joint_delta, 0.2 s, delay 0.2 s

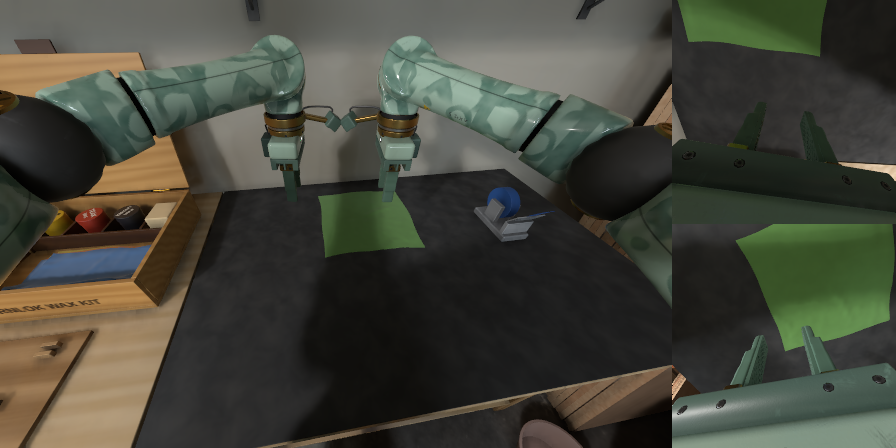R joints 112 14 -85 60 136 -123 -1, 638 -104 157, 0 0 -100, 100 1 0, 43. L joints 118 11 -97 57 141 -115 -6, 638 89 157, 0 1 -100, -100 0 0, 43. Torso joints 198. Base. Head 0 42. Camera 215 0 437, 74 0 -67, 0 -100 0

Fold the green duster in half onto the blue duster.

L500501500501500500500500 B525466484
